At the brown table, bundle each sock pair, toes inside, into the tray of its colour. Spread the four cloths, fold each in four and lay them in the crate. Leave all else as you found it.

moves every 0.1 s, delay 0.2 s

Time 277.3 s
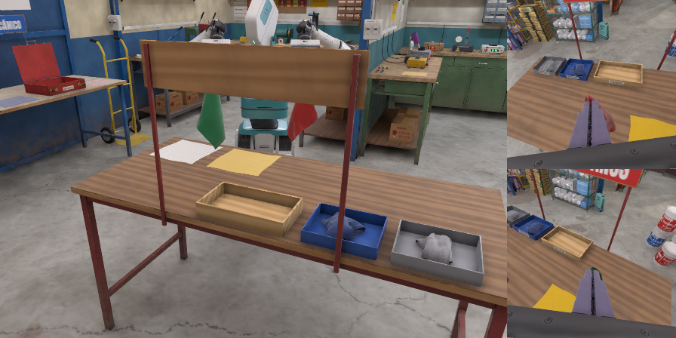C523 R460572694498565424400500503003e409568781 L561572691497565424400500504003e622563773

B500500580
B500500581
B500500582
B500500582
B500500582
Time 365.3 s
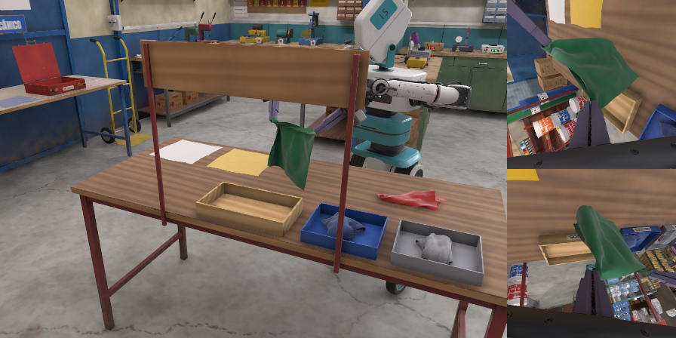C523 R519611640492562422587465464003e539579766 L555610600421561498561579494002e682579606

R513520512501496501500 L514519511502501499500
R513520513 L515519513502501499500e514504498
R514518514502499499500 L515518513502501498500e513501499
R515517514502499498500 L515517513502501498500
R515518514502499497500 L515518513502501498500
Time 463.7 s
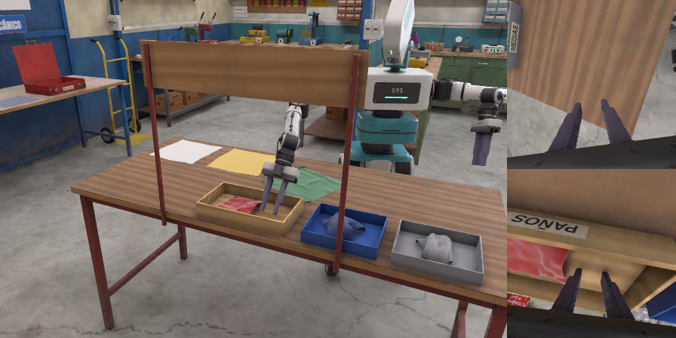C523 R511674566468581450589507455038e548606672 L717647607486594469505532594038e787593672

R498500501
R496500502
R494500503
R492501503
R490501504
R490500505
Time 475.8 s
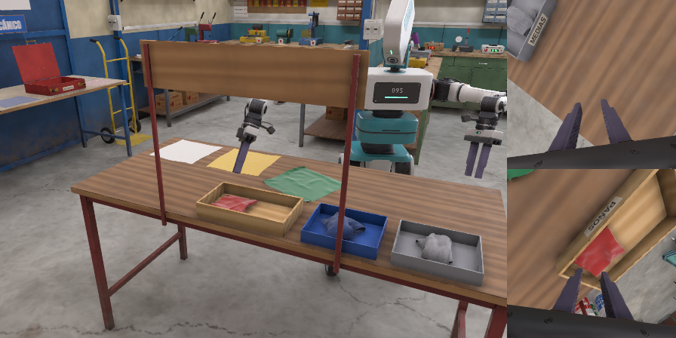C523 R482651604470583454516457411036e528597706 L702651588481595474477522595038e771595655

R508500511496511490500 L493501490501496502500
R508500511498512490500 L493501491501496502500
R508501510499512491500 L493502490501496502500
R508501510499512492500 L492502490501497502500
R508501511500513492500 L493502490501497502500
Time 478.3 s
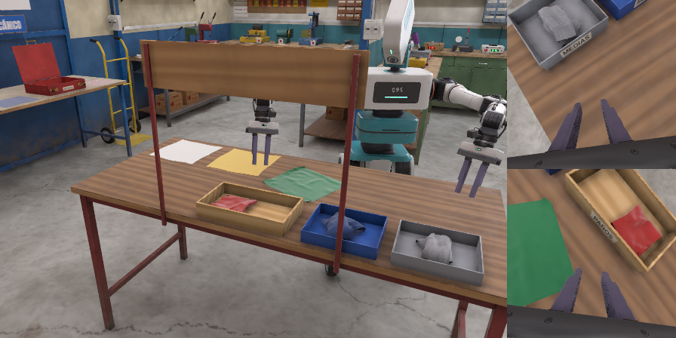C523 R506655632494593464403486479039e526595730 L682656561472593478441502581038e738598640

R508506508500511492500 L494501492501497501500
R507505507500510493500 L495501492500497501500
R505504505500507495500 L496501494500498501500
R503503503500505497500 L498501496500498501500
R502502502 L499500498
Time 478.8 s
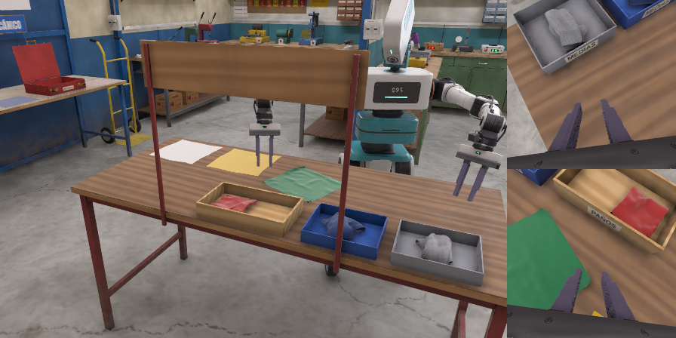C523 R511659637500593463400500502039e526594735 L678657556470593478436498577038e729598639

R501501501 L499500499500500500500
L500500500
hold
hold
hold
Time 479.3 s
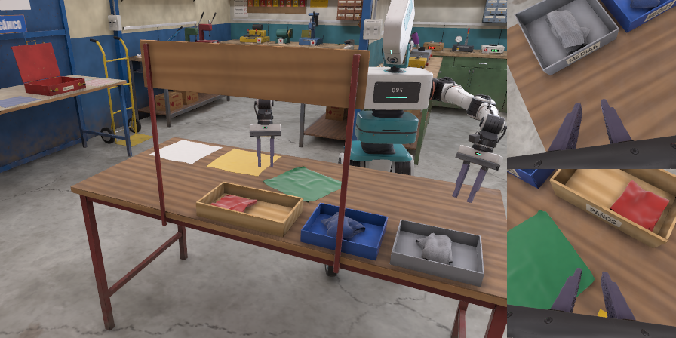C523 R512660638501593463400503506039e526594736 L677657555470593478435497576038e726598639

R500500499
R501500498 L499500500 B500500498
L498500500 B500500497
R501500498 L496500500 B500500496
R502500497 L497500499 B500500495
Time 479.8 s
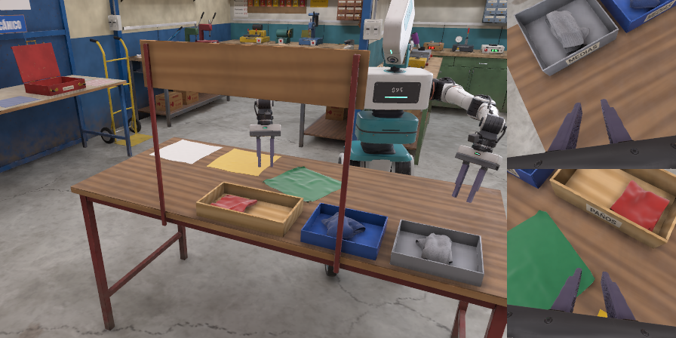C523 R512660638500593463400503506039e526594736 L676657555470593478436497576038e726598639

R502500496500499500500 L497500499500501500500 B500500493
R503500495 L496500500 B500500492
R504500494500499499500 L496500500 B500500491
R505500492500498500500 L497500500 B500500490
R506500490500498500500 L498500500500501500500 B500500489
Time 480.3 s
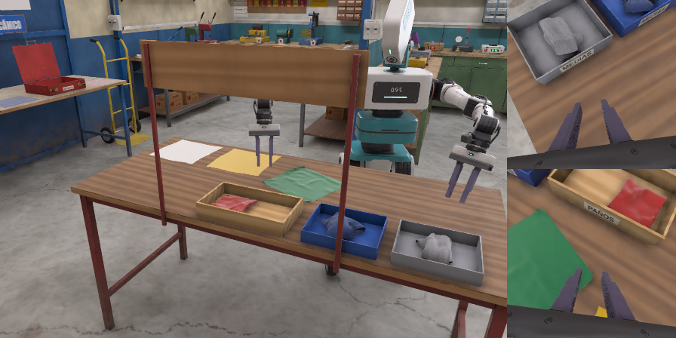C523 R510660639500593463400503508039e526594738 L670657555469593479438497578038e722598637

R507500489500498500500 L498500500 B500500488
R507500488499498500500 L497499499 B500500487
R508500488499498500500 L496499500 B500500486
R509500487500498500500 L497500500 B500500485
R509500485500497500500 L498501500 B500500484
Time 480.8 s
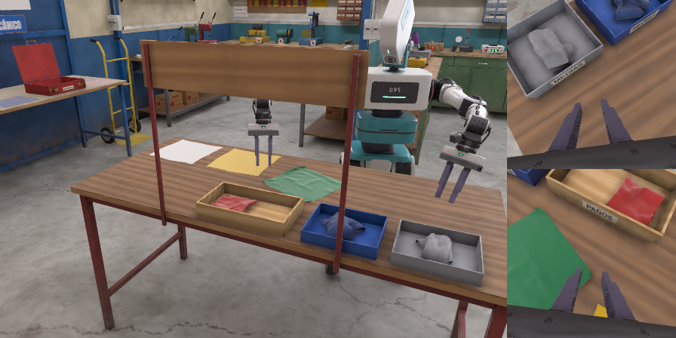C523 R510660641500593463400503508039e526595739 L660657554468593481443497582038e715598635

R509500484500497500500 L498500500500501500500 B500500484
R510500484500497500500 L497500500 B500500483
R512499483500496500500 L497500500 B500500481
R511500482500496500500 L497500500 B500500480
R511500481500497500500 L497500500 B500500480
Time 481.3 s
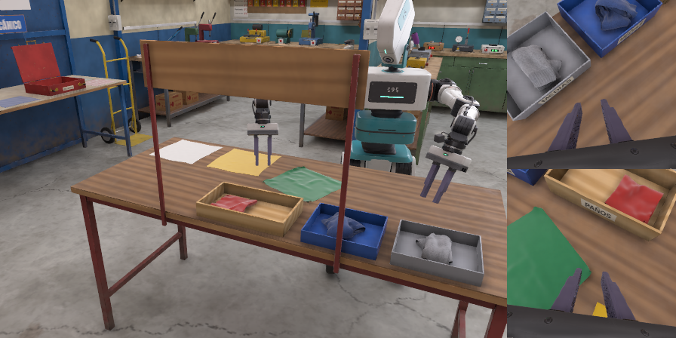C523 R509660642500593463400503509039e525596740 L647657555466593483449497586038e707597633

R513500480500497500500e499501483 B500500480
R514500479500496500500e499499481 L499500500500501500500 B500500479
R514500478500496500500e500499481 L499500500 B500500478
R514500478500496500500 L497500501 B500500478
R514500477500496500500 B500500477
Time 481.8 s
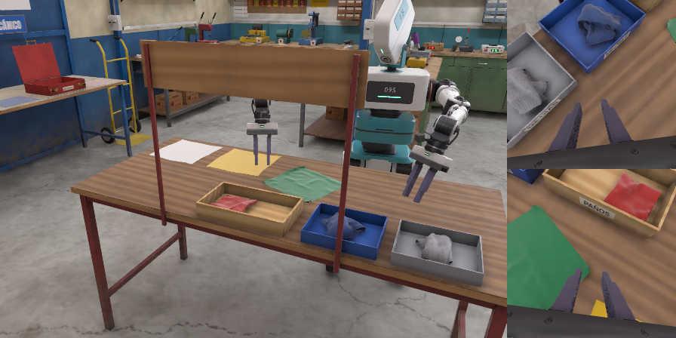C523 R508660643500593463401503510039e525597741 L632657557465593487457497590038e697597630

R514499476499495500500 L499500500 B500500477
R514500477499495500500 L499500500 B500500477
R515500476500496500500 B500500476
R515500475500496500500 L499500500 B500500476
R516500475500495500500 L499500500 B500500476
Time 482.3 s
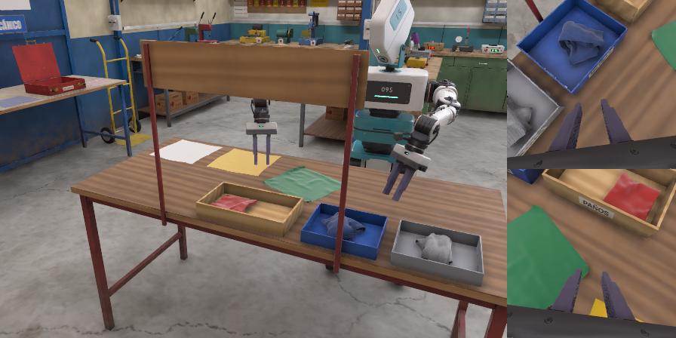C523 R508660644500593463401504510039e526598742 L615657561464593490465497594038e686597628

R516500475500495500500 B500500476
R515500475500495501500 L499500500 B500500475
R515500474499495501500 L499500500 B500500475
R516500474499496500500 B500500476
R516500474500496500500e504497477 B500500476
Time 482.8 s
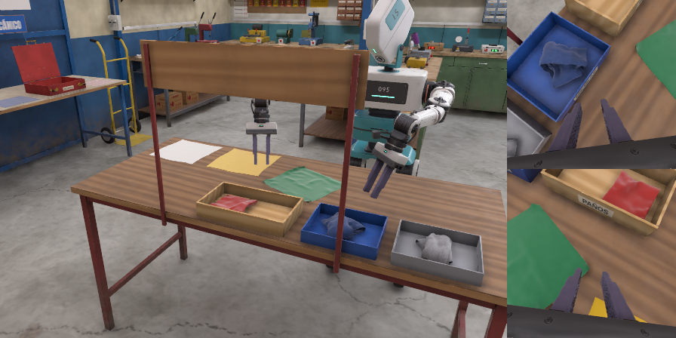C523 R507660645499593464401503510039e528599742 L599657567463593493474497596038e675597627

R516499474500495500500 L501500500 B500500476
R516499474500495500500 B500500476
R516500475500495500500 B500500477
R515500475500495500500 B500500477
R515500475500496500500 L501500499 B500500477
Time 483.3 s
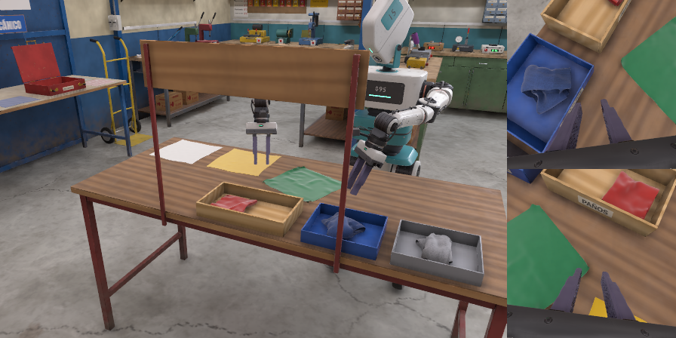C523 R508660644499593463401504511039e530599741 L584657574463593497483497598038e666597626

R515500476500496500500 B500500477
R515500476499495500500 L501500499 B500500478
R514500476499495500500 L501500499 B500500479
R514500477500496501500 L502500499 B500500480
R514500477500496501500 L502500499 B500500480
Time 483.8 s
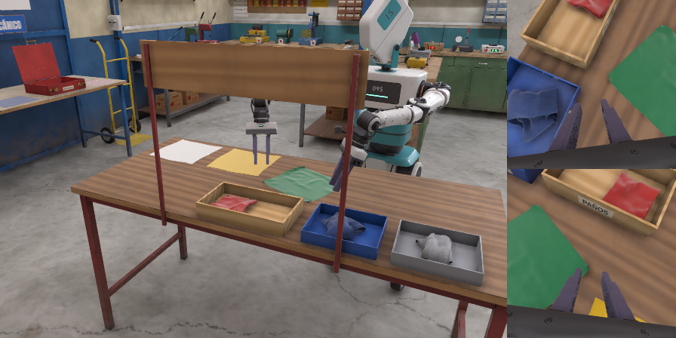C523 R508660644500593463401504510039e534599740 L570657581463593500492497600038e656597626

R514500478500496500500 L502500499 B500500481
R513500479500496500500 L501500499 B500500482
R512500479500496500500e509496482 L502500499500499500500 B500500482
R511500480500497500500 L501500499 B500500483
R511499482499497500500 L502500499 B500500484
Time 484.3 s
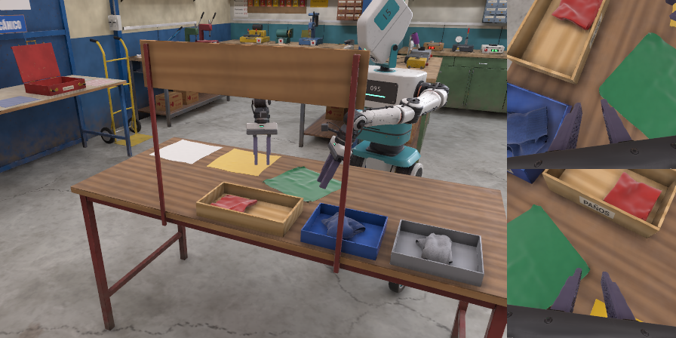C523 R508660643500593463401504510039e538600737 L560657588463593503499497600038e649597626

R512500482500497500500 L502501499 B500500485
R511500483500497500500 L502500498 B500500486
R510500483500497500500 L502500498 B500500487
R509500485500497500500 L502500498500499500500 B500500488
R509500486500497501500 L502500498 B500500489
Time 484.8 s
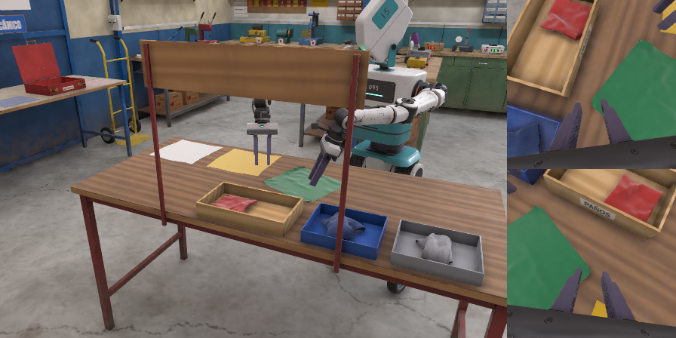C523 R509660643500593463401504510039e543599734 L553657593463593505504497600038e644597626

R508500487500498501500 L503500498 B500500490
R507500489500498500500 L503500498 B500500492
R506500490500498500500 L503500498500499500500 B500500493
R506500490500498500500 L502500498 B500500494
R505500492 L502500499 B500500495
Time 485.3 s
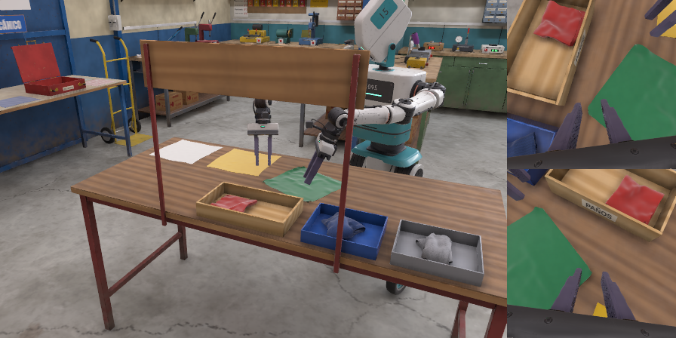C523 R509660641500593463400504508039e547599731 L549657597463593505507497600038e641597625

R504500494500499500500 L502500499 B500500496
R503500495 L502500498 B500500497
R503500495 L502500498
R502500496500499500500 L503500498500499500500 B500500499
L503500498
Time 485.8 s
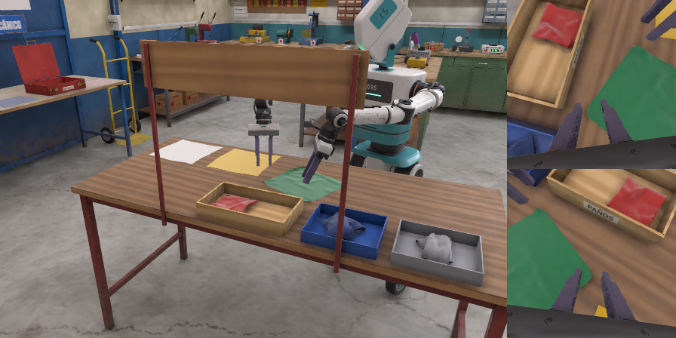C523 R510660640501593463400504508039e550598728 L548657598463593506508497600038e641598624

R501500498
R501500498 L501500499
hold
hold
hold
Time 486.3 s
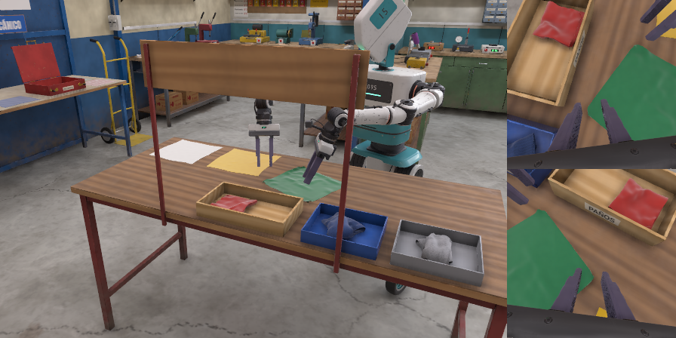C523 R511660639501593463400504507039e552598726 L548657597463593505507497600038e642598623

R500502499 L500503500
R501504499 L500506500
R501507498 L501509499
R501509497 L501512499500499500503
R502512496499499500500 L501515499
R501513496 L501517499
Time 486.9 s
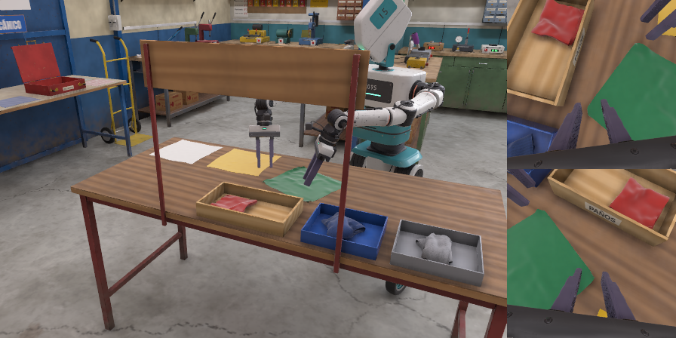C523 R511661638501593464400504507039e552599725 L549659597463593506507497600038e642599623

R500514498 L500517499
R501515498500500501503 L500517499
R500516498 L500518499500499500500
R500516499500499500500 L500517500
R500515500 L500515501
